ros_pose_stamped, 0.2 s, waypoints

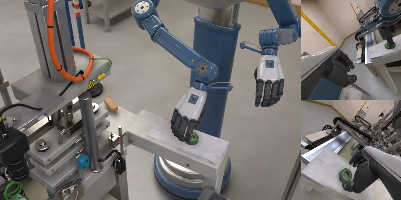R 704 338 54, 3 0 -100, 100 7 3, 75, tips 21 19 176, 30 115 178, 6 114 178, -18 114 173, -39 117 155. L 451 514 154, 19 9 -98, -87 -45 -21, 24, tips 21 -43 177, 30 -89 178, 6 -89 178, -18 -90 173, -39 -92 155. Camera 1650 828 1087, -62 -47 -63, -60 80 -1
right_pose: {position: {x: 0.7036, y: 0.3379, z: 0.0540}, orientation: {x: 0.682, y: 0.732, z: 0.011, w: 0.013}}
right_gripper: {position: 0.0747}
right_thumb: {thumb_x: 0.0213, thumb_y: 0.0185, thumb_z: 0.1764}
right_index: {index_x: 0.0299, index_y: 0.1147, index_z: 0.1783}
right_middle: {middle_x: 0.0055, middle_y: 0.1144, middle_z: 0.1782}
right_ring: {ring_x: -0.0179, ring_y: 0.1145, ring_z: 0.1729}
right_little: {little_x: -0.0391, little_y: 0.1175, little_z: 0.1546}
left_pose: {position: {x: 0.4509, y: 0.5144, z: 0.1535}, orientation: {x: -0.850, y: 0.516, z: -0.056, w: 0.088}}
left_gripper: {position: 0.0244}
left_thumb: {thumb_x: 0.0208, thumb_y: -0.0435, thumb_z: 0.1770}
left_index: {index_x: 0.0297, index_y: -0.0890, index_z: 0.1777}
left_middle: {middle_x: 0.0057, middle_y: -0.0894, middle_z: 0.1777}
left_ring: {ring_x: -0.0178, ring_y: -0.0899, ring_z: 0.1728}
left_little: {little_x: -0.0390, little_y: -0.0923, little_z: 0.1554}

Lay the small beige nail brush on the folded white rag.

right_pose: {position: {x: 0.7066, y: 0.3052, z: 0.0861}, orientation: {x: 0.708, y: 0.706, z: 0.012, w: 0.014}}
right_gripper: {position: 0.0728}
right_thumb: {thumb_x: 0.0213, thumb_y: 0.0195, thumb_z: 0.1764}
right_index: {index_x: 0.0299, index_y: 0.1137, index_z: 0.1783}
right_middle: {middle_x: 0.0056, middle_y: 0.1144, middle_z: 0.1782}
right_ring: {ring_x: -0.0178, ring_y: 0.1143, ring_z: 0.1729}
right_little: {little_x: -0.0391, little_y: 0.1165, little_z: 0.1546}
left_pose: {position: {x: 0.4510, y: 0.5139, z: 0.1537}, orientation: {x: -0.852, y: 0.513, z: -0.054, w: 0.086}}
left_gripper: {position: 0.0242}
left_thumb: {thumb_x: 0.0211, thumb_y: -0.0439, thumb_z: 0.1768}
left_middle: {middle_x: 0.0057, middle_y: -0.0886, middle_z: 0.1776}
left_ring: {ring_x: -0.0178, ring_y: -0.0899, ring_z: 0.1727}
